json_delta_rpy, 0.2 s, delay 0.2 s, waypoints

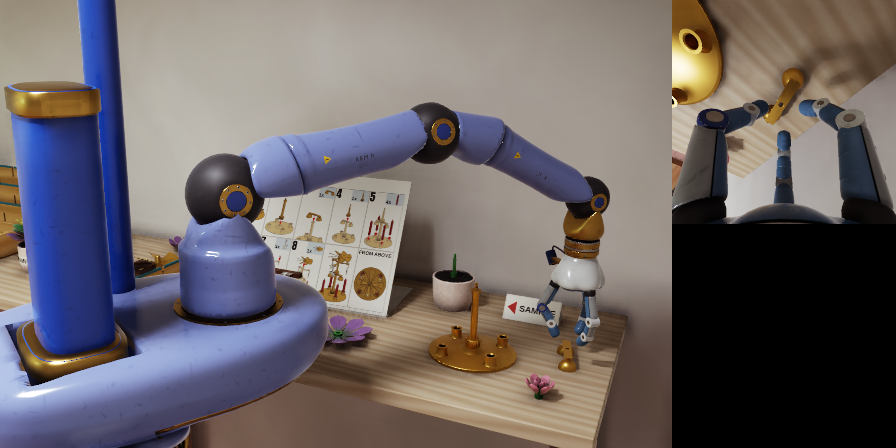R 677 -129 59, -1 1 -100, 69 -73 -1, 41, tips 0 -29 146, 25 14 147, -25 14 147. Base. Camera -344 -932 598, 52 81 -27, 85 -53 1

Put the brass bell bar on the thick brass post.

{"arm": {"position": {"x": 1.7, "y": 0.0, "z": -28.9}, "rotation": {"roll": 0.0, "pitch": 0.1, "yaw": -0.3}, "thumb": {"thumb_x": 0.0, "thumb_y": -0.1, "thumb_z": -0.3}, "index": {"index_x": 0.1, "index_y": -0.1, "index_z": -0.2}, "middle": {"middle_x": -1.1, "middle_y": 0.8, "middle_z": -0.8}}, "base": {"forward": 0.0, "left": -0.2, "turn_left": 0.0}}
